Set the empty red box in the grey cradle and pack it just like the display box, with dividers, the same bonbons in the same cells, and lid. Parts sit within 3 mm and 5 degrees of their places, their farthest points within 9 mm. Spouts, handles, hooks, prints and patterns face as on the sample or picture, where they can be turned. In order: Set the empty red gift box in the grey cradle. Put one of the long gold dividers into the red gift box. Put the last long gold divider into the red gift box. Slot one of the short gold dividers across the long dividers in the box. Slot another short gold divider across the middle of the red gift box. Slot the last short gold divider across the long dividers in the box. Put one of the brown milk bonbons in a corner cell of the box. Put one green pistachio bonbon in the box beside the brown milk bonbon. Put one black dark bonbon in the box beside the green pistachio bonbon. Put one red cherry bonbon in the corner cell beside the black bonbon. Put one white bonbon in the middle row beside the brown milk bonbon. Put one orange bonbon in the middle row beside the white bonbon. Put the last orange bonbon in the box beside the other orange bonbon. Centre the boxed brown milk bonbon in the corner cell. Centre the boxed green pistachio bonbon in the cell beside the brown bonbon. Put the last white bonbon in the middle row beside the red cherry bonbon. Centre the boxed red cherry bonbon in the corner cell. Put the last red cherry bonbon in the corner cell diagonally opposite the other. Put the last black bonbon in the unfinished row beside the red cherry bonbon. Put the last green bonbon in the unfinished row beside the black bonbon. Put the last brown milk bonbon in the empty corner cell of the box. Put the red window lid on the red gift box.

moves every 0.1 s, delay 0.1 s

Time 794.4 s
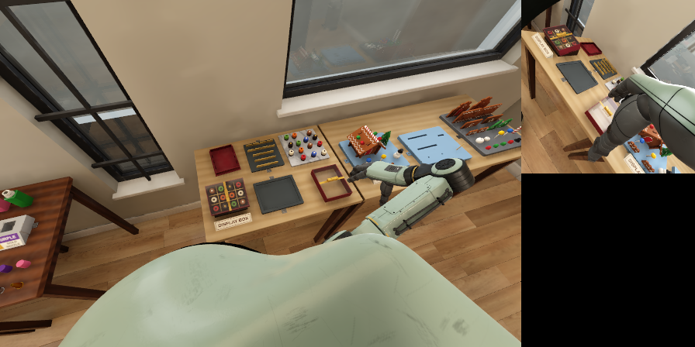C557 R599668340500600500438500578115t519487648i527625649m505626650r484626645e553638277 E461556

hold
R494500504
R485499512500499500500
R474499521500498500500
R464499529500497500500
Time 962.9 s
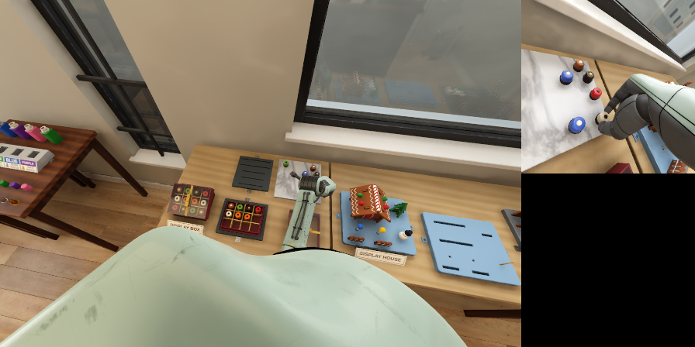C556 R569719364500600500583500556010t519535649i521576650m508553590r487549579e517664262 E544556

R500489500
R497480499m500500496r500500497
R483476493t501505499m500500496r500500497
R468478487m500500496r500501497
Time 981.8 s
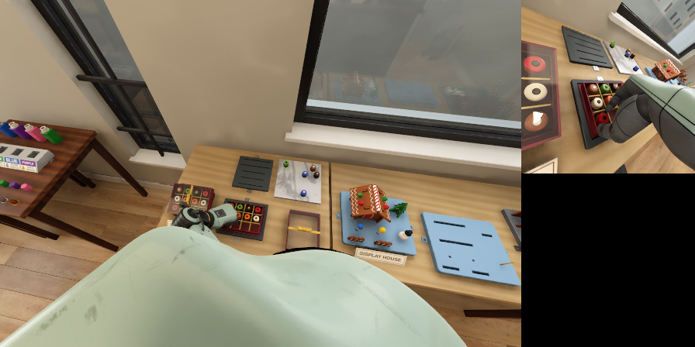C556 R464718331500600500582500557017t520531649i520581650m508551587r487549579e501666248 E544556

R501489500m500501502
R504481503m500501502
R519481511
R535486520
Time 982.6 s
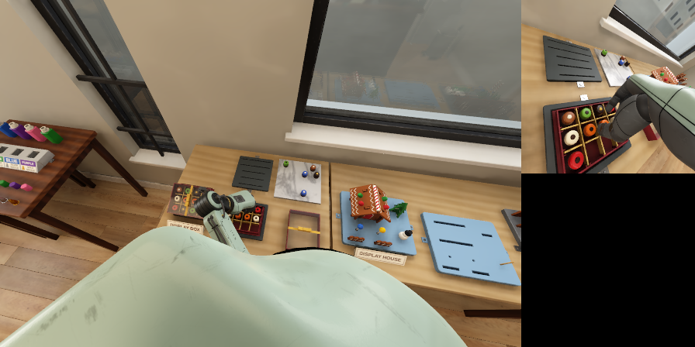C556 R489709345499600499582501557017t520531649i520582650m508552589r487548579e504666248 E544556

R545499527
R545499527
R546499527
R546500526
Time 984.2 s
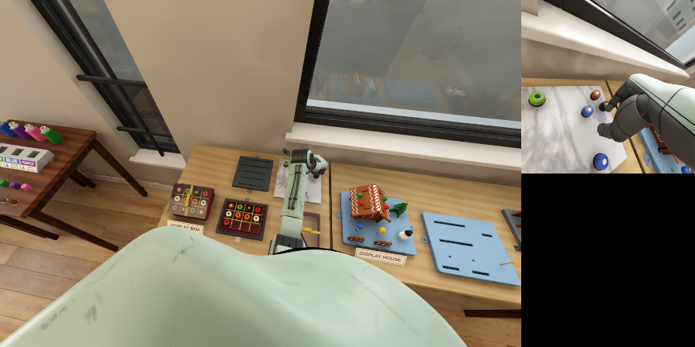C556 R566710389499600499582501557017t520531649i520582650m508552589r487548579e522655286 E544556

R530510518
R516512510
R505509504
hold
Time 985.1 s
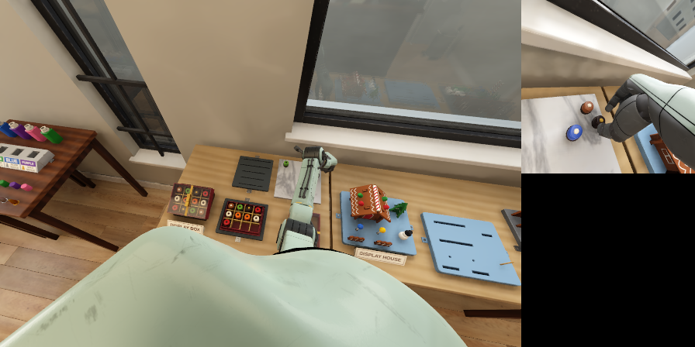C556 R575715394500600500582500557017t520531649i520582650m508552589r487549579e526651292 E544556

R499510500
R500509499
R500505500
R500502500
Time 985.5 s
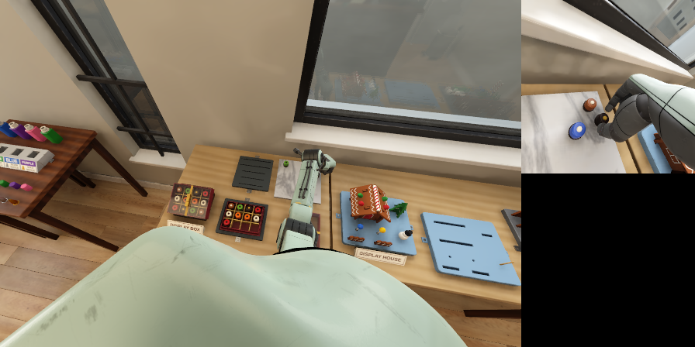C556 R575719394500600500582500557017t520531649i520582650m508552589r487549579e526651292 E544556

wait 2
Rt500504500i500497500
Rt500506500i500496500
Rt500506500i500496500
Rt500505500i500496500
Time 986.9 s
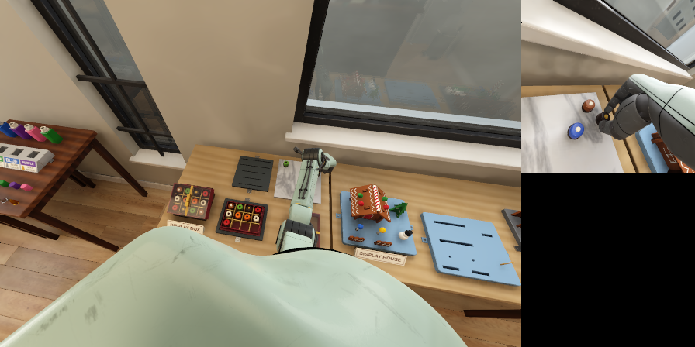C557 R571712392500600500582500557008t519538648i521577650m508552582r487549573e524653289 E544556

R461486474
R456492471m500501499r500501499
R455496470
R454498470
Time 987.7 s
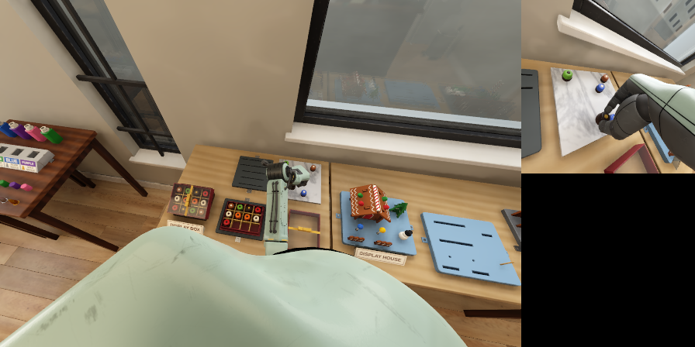C556 R534708368500600501582499557008t519537648i521577650m508553580r487550572e510665262 E544556

R455500470
R455501470
R455501470
R454501470
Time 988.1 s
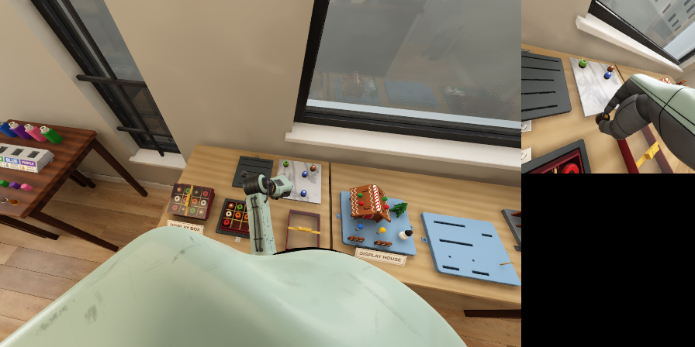C556 R515708355501600501582499557008t519537648i521577650m508553580r487550572e507666250 E544556

R454501470
R454501470
R454501471
R454502470
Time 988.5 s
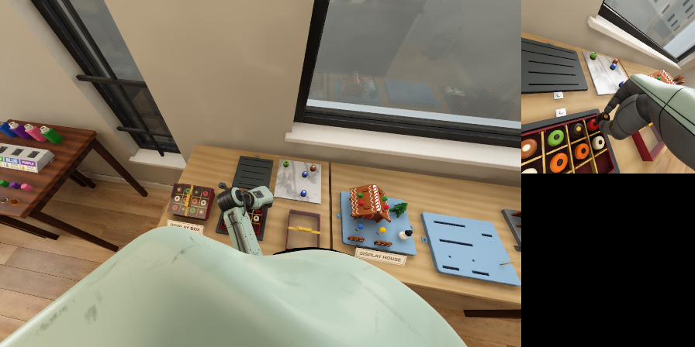C556 R492709341501600501582499557008t519537648i521577650m508553580r487550572e507667244 E544556

R455503470
R455504471499499501500
R463507476
R477512485
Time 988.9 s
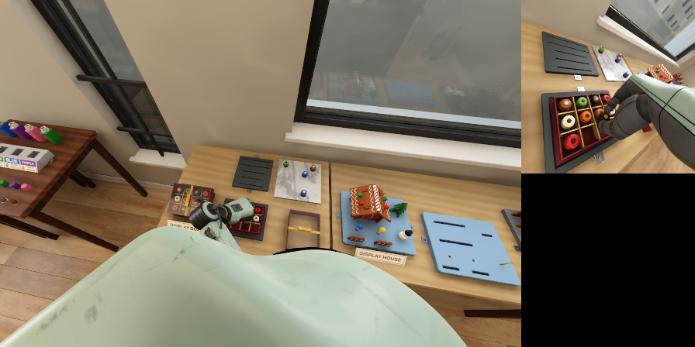C556 R477710330501600501582499557008t519537648i521577650m508553580r487550572e507667242 E544556

R490512493
R497506498
R499502500
hold
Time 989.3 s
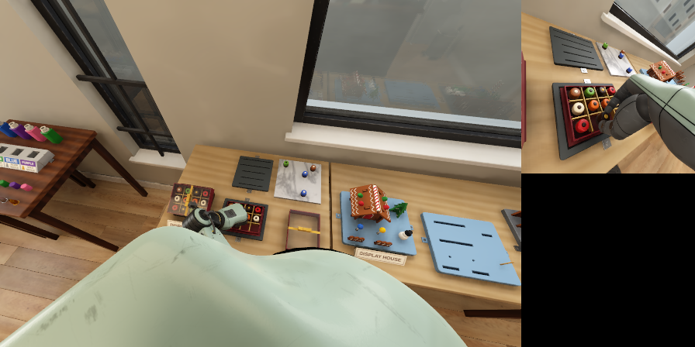C556 R474713328500600500582500557008t519537648i521577650m508553580r487550572e507667242 E544556

hold
R499504500
R499509500499501500500
R499511500
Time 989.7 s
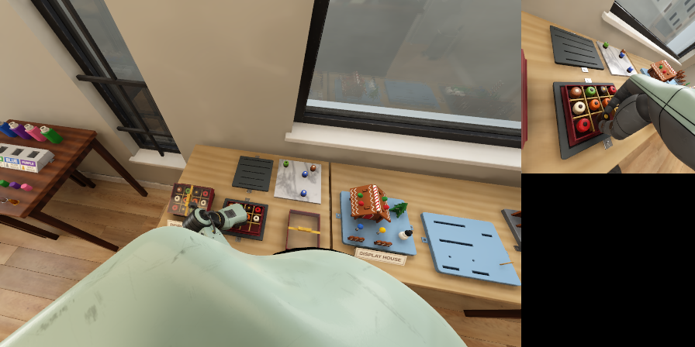C556 R474715328500600500582500557008t519537648i521577650m508553580r487550572e506667243 E544556

R499510500
R499506500
hold
hold
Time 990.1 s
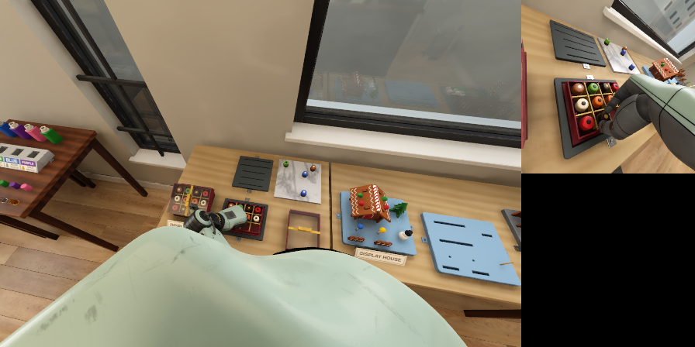C556 R473718328500600499582500557008t519537648i521577650m508553580r487550572e506667243 E544556

Rt501504499i500496499
Rt500501500i500499500
Rt500499500i500501500
hold
Rt500499500i500501500
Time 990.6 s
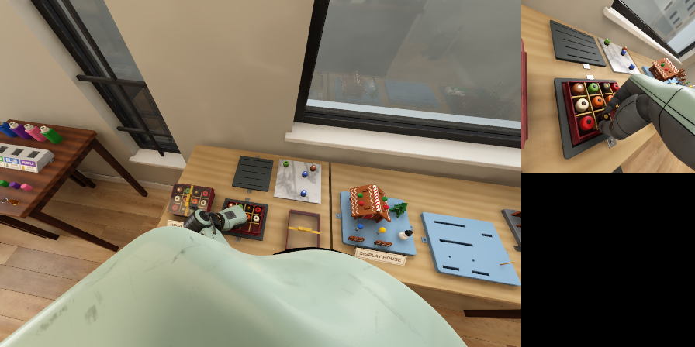C556 R473718328500600499582500557011t519536649i521578650m508553580r487550572e506667243 E544556

Rt500499500i500501500
Rt500497500i499503500
Rt500497500i499503500
Rt500497500m500499504r500499504
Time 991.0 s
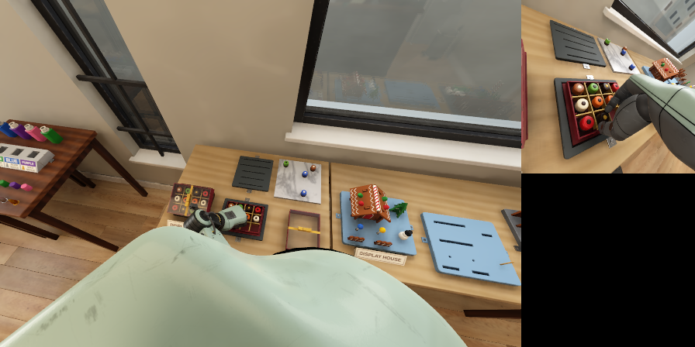C556 R473718328500600499582500557014t519534649i520581650m508553580r487550572e506667243 E544556

Rt500498500m500498505r500498506
Rm500499505r500499506
Rm500499504r500499504
R501498500m500500503
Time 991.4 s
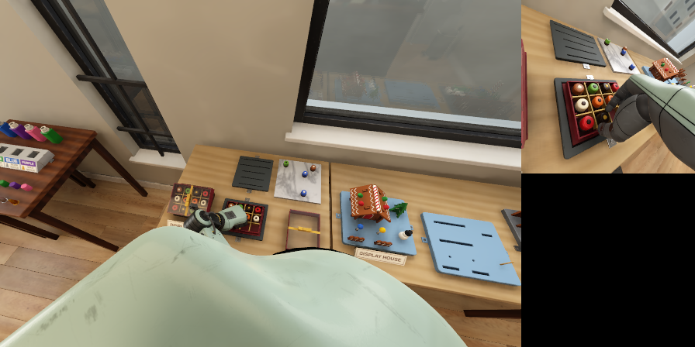C556 R473718328500600499582500557016t519532649i520582650m508551586r487549578e506667243 E544556

R501490500
R503481503m500501502r500500501
R512480518
R523485532
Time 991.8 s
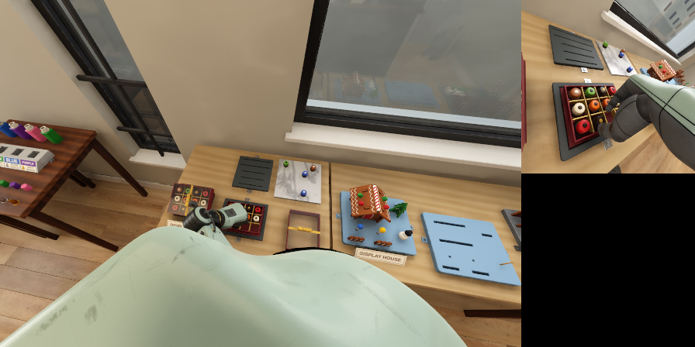C556 R476712332500600499582500557016t519532649i520582650m508552589r487548580e506667244 E544556

R529491540
R532495542
R532497543
R532498542
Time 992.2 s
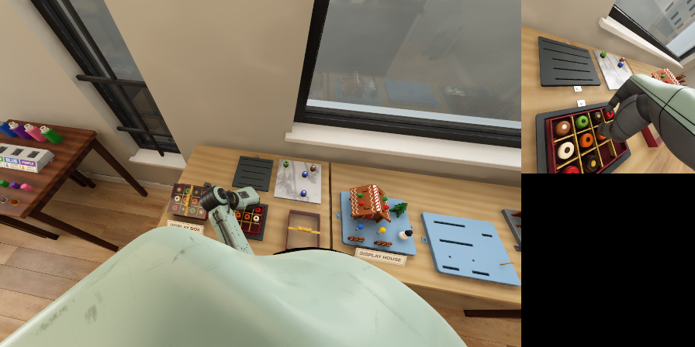C556 R489709349499600498582501557016t519532649i520582650m508552589r487548580e503666253 E544556

R531499542
R531499542
R531500543
R532500543
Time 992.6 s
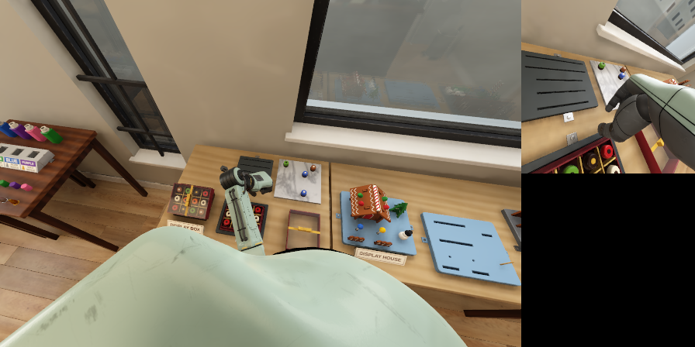C556 R503709368499600498582501557016t519532649i520582650m508552589r487548580e502663265 E544556

R532500542
R531500542502499499500
R531500542
R531501542
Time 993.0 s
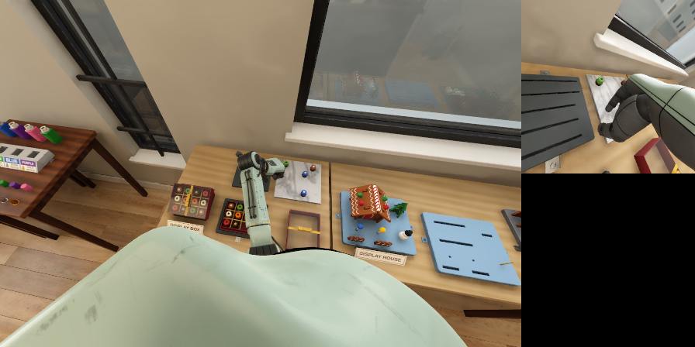C556 R519709388500600499582501557016t519532649i520582650m508552589r487548580e504658280 E544556

R531502543
R531503543
R529504540
R526505536
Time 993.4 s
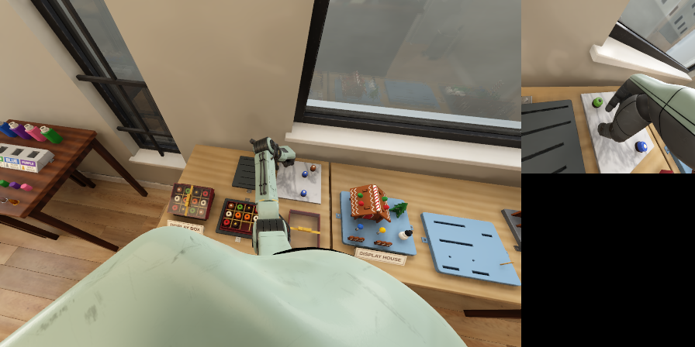C557 R532710406500600499582501557016t519532649i520582650m508552589r487548580e509649298 E544556

R519509527
R512512516
R505510507
hold
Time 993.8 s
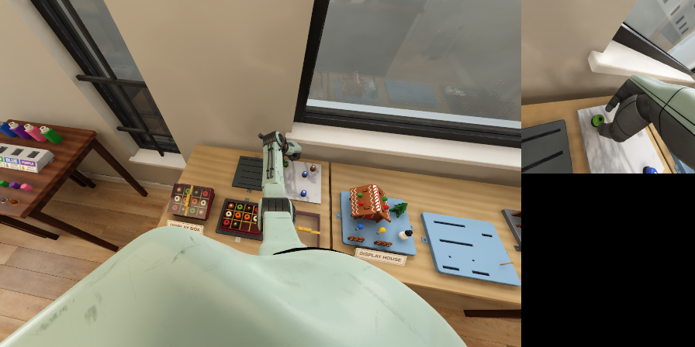C557 R536714412500600499582500557016t519532649i520582650m508552589r487548580e511641307 E544556

hold
hold
hold
R500505500
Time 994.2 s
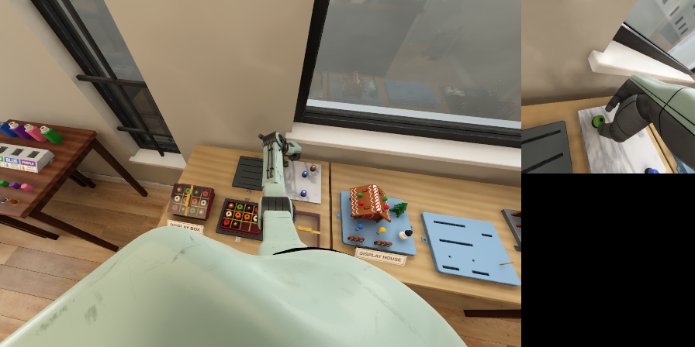C556 R536714413500600500582500557016t519532649i520582650m508552589r487548580e511642307 E544556

R499510500500501501500
R499511500
R500509500500500500500
R500505500
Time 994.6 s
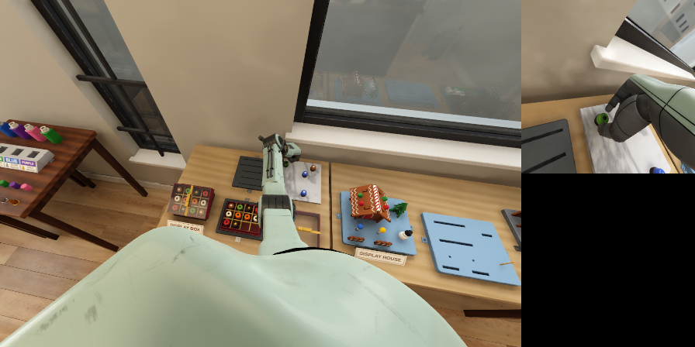C556 R536719412500600500582500557016t519532649i520582650m508552589r487548580e511640308 E544556

hold
hold
Rt500502500i500496500
Rt500505500i501493500
Ri501493500
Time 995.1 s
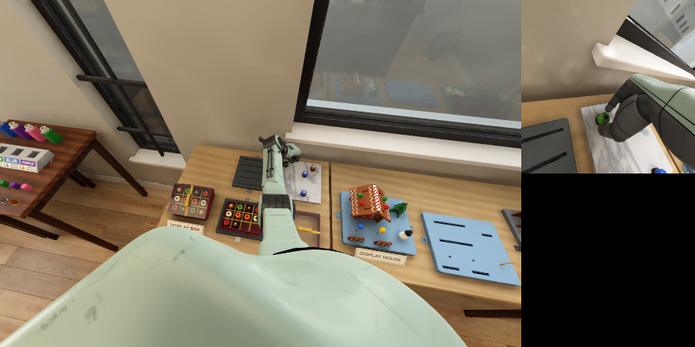C556 R536719413500600500582500557012t519534649i520579651m508552589r487548580e511640308 E544556

Rt500504500i501493500
Rt500501500i500496499
Rt501505499i501493498m500501498r500500497
R500499500i501494498m500500496r500500496
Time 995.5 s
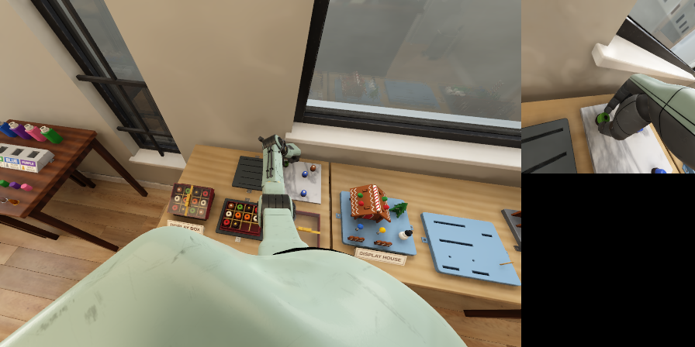C556 R536719413500600500582500557010t519534649i521575651m508552589r487548579e511640308 E544556

R500490499t501508498i501493498
R499482497m500500496r500500496
R493482488m500500496
R486486477
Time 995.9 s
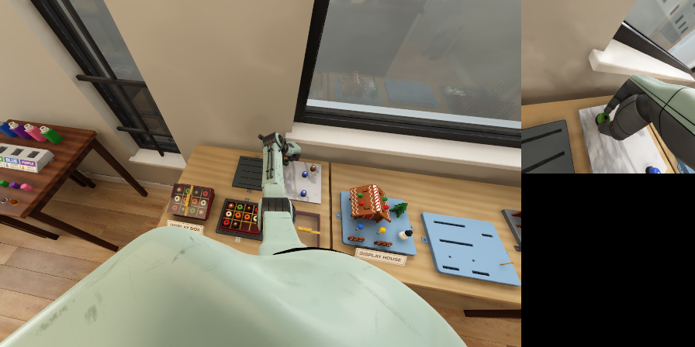C557 R534712409500600500582500557009t519535649i521575650m508552583r487548574e510644304 E544556

R482488470t500507499m500500497r500501498
R479492464
R476496459
R474498456
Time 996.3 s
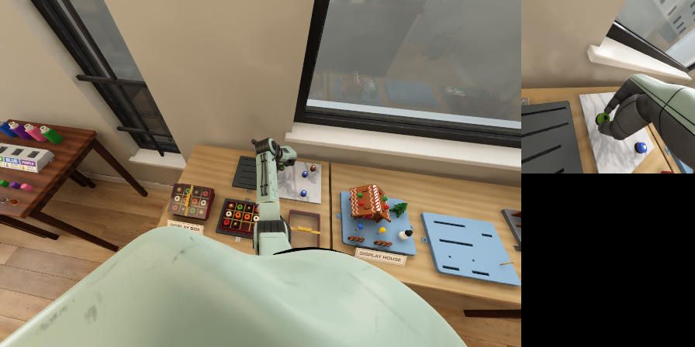C556 R526709395500600501582500557010t519535649i521575650m509553581r487549572e507655288 E544556

R473498456
R474499456
R474500456t501507498i501494499r500501499
R474501456
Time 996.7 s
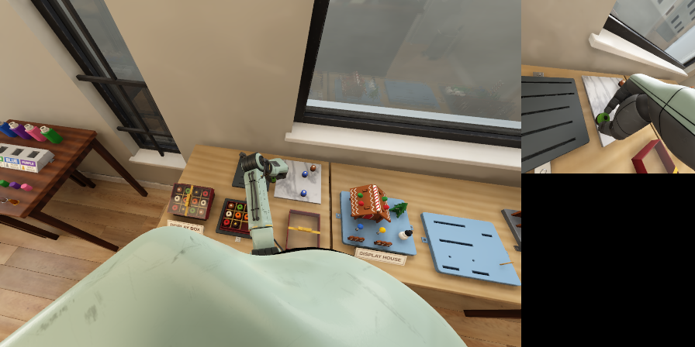C556 R514708376500600501582499557009t519535649i521575650m509553581r487550572e504662270 E544556

R474501456
R474501456
R473501456
R473501456
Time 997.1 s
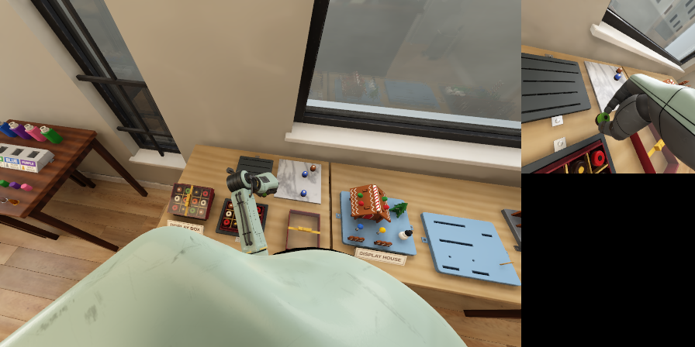C556 R503708357500600501582499557009t519535649i521575651m509552580r487550571e504666255 E544556

R474501456
R474502457
R474503457
R475504457
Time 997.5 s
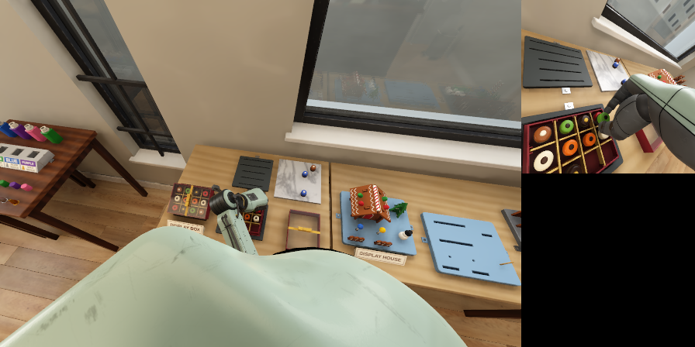C556 R491709338500600501582499557009t519535649i521575651m509552580r487550571e508667242 E544556

R477507462
R485511476
R493513489
R498509496
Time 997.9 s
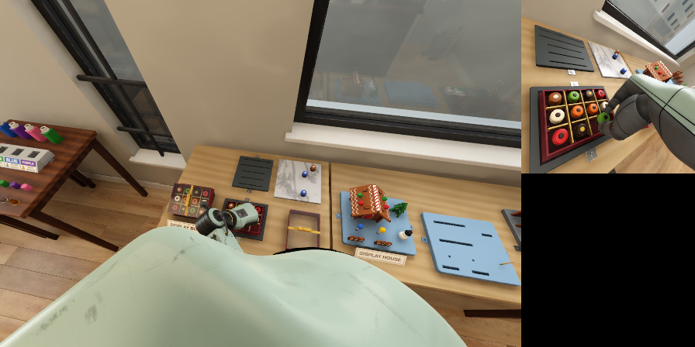C556 R484713327500600501582499557009t519535649i521575651m509552580r487550571e511667237 E544556

hold
hold
R500504500
R499509500
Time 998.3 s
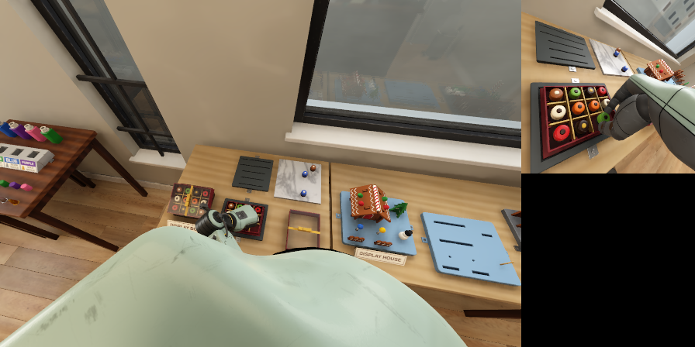C556 R484714327500600500582500557009t519535649i521575651m509552580r487550571e511667236 E544556

R500511500
R500510500
R500506500
hold
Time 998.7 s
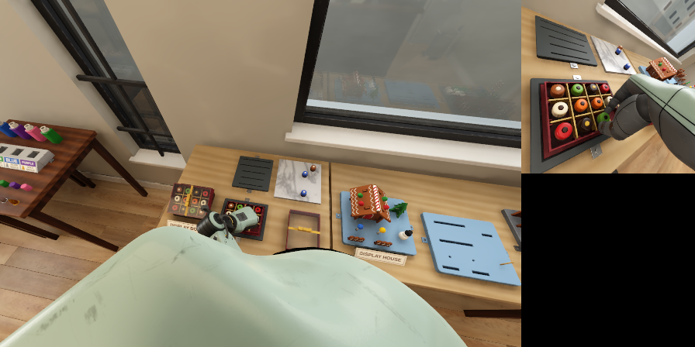C556 R484718327500600500582500557009t519535649i521575651m509552580r487550571e512667236 E544556

hold
Rt501505499i500495499
R500500500t500502500i500498500
Rt500499500i500501500
hold
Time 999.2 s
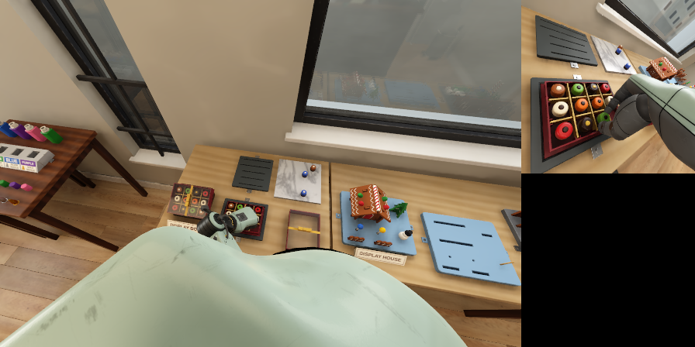C556 R484718327500600500582500557010t519535649i521576651m509552580r487550571e512667236 E544556

Rt500499500
Rt500499500i500501500
Rt500497500i500503500
Rt500495499i499506499m500500503r500499503
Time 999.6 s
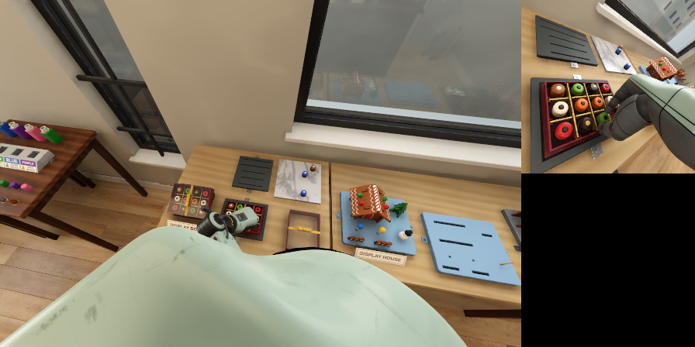C556 R484718327500600500582500557012t519533649i521577651m509552580r487550571e512667236 E544556

Rt500497500i499505499m500501504r500499505
Rt501500500i499502500m499501505r500499506
R500498500m499501504r500499505
R500489500i500499500
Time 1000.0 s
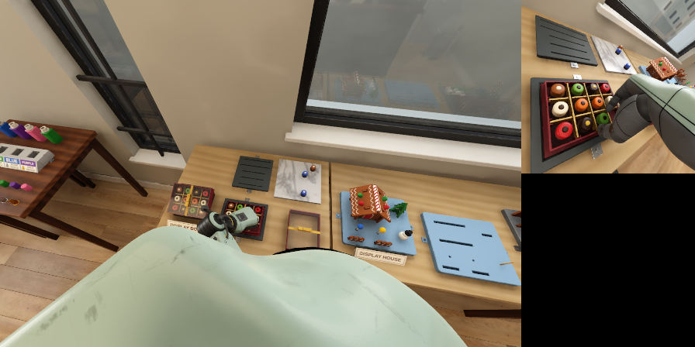C556 R484718327500600500582500557018t519530649i520582651m508553585r487549577e512667236 E544556

R503480503m500500502r500500502
R516478514m500500502r500500501
R529482526
R537488533m500500502
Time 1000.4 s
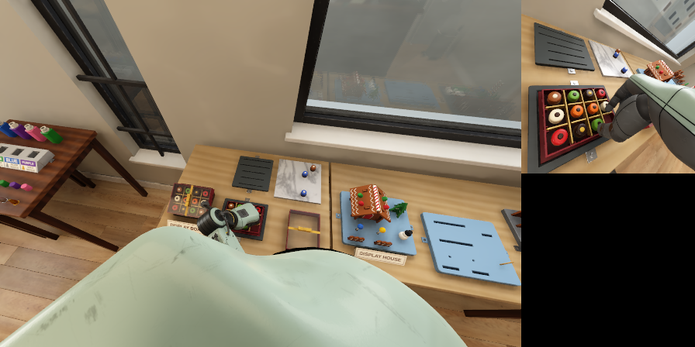C556 R489710331500600500582500557017t520531649i520582650m508553588r487548579e510667238 E544556

R540493536
R540496537m500499501
R540498536
R540499536
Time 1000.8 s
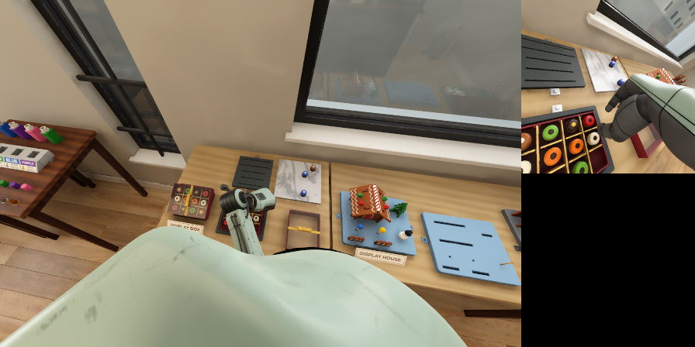C556 R506707346499600499582501557017t520531649i520582650m508552589r487548579e507667246 E544556

R540499537
R540499537
R540500536
R540500536
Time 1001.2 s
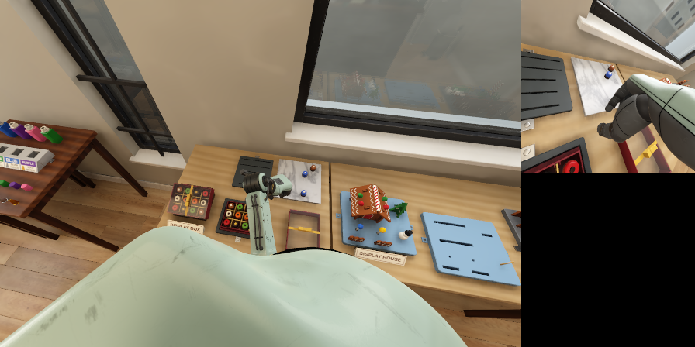C556 R525707364499600499582501557017t520531649i520582650m508552589r487548579e508665259 E544556

R540500537
R540500537
R540501536
R540501536
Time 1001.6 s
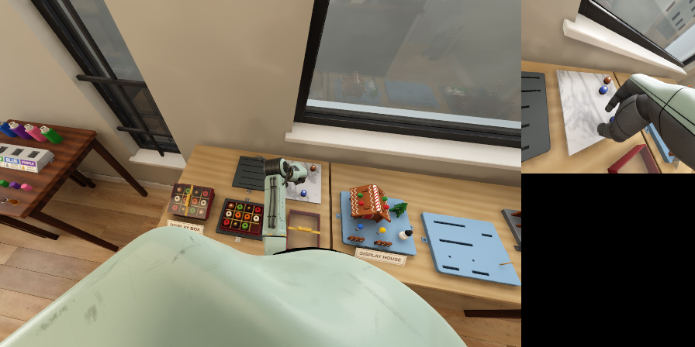C556 R541707378499600499582501557017t520531649i520582650m508552589r487548579e513661274 E544556

R540501536
R539502537
R539504536
R537506534
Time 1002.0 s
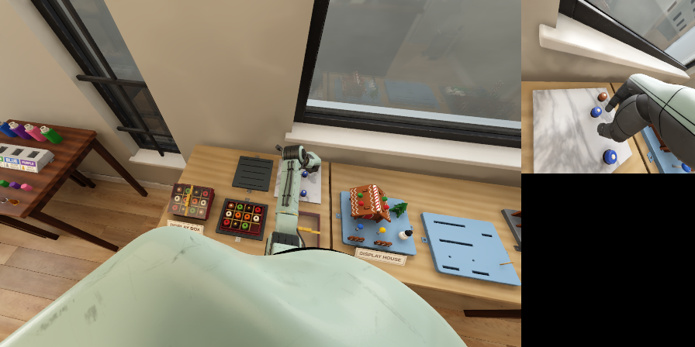C556 R558708393499600499582501557017t520531649i520582650m508552589r487548579e520653291 E544556

R534507531
R525511523
R514515513
R505513505
